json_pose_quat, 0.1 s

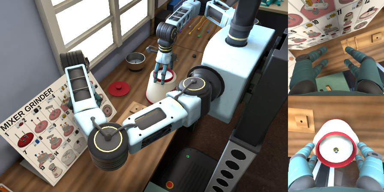R 337 -46 154, 0 0 -100, 20 -98 0, 105, tips 18 -61 131, 19 60 131, -19 60 131, -19 -60 131. L 426 358 200, -1 0 -100, -23 -97 0, 43, tips 19 30 131, 19 -30 131, -19 -29 131, -19 30 131. Base. Camera -68 674 815, 42 -57 -70, -81 -58 0
{"right": {"position": [0.337, -0.046, 0.154], "rotation": [0.001, 0.995, 0.100, 0.000], "gripper": 0.105, "thumb": [0.018, -0.061, 0.131], "index": [0.019, 0.060, 0.131], "middle": [-0.019, 0.060, 0.131], "ring": [-0.019, -0.060, 0.131]}, "left": {"position": [0.426, 0.358, 0.200], "rotation": [0.001, 0.993, -0.117, -0.005], "gripper": 0.043, "thumb": [0.019, 0.030, 0.131], "index": [0.019, -0.030, 0.131], "middle": [-0.019, -0.029, 0.131], "ring": [-0.019, 0.030, 0.131]}, "base": [0.000, 0.000, 0.000]}

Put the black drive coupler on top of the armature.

{"right": {"position": [0.336, -0.046, 0.156], "gripper": 0.103, "thumb": [0.019, -0.059, 0.131], "ring": [-0.019, -0.060, 0.132]}}
